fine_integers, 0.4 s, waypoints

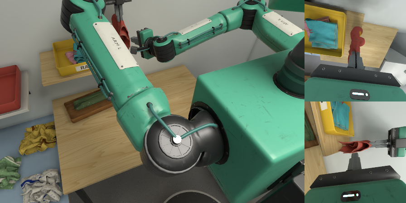R 664 126 450, 93 25 -26, 25 7 97, 0. L 779 152 499, 0 0 -100, 0 -100 0, 2. Base. Camera -93 360 921, 62 -26 -74, -39 -92 1
66387,12606,44962,12373,16142,12407,0,77901,15171,49893,-31378,36,-78,230,0,0,0

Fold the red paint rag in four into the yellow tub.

66357,12545,44957,12373,16159,12419,0,77879,15116,49929,-31367,36,-93,0,-9,-16,-3
